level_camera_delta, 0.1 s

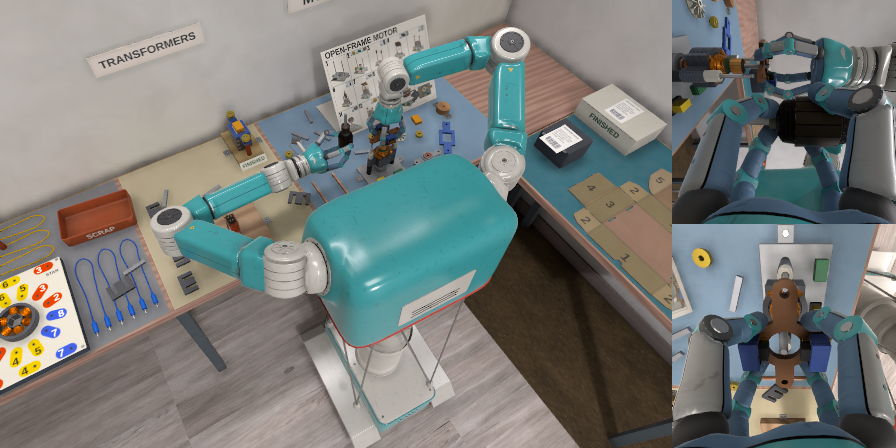R 154 970 934, 1 100 2, -25 2 -97, 42, tips 0 -27 124, 27 0 124, 0 28 124, -28 0 124. L 34 940 857, 85 1 52, -36 -71 60, 36, tips 0 34 122, 14 0 122, 0 -14 122, -33 0 121. Base. Camera 1128, 1 84 54, 100 -1 0

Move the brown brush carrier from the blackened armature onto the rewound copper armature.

R499503500502501499485t500505499i493500498m500492498r507500498 L500499500500500500485t500485495i472492480m503520488r525491490 B500500500
